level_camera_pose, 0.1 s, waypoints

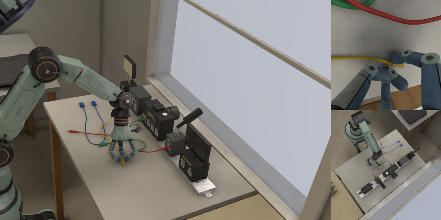R -76 1070 1310, 9 93 -37, 22 -38 -90, 27, tips 0 28 101, 16 9 132, -16 9 133. Base. Camera 1071, 5 53 85, 100 -10 0
R481768577509593463522462410027t500500500i500500500m500500500 B500500500

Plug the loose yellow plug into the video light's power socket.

R481767577509593464523462410027t500500499
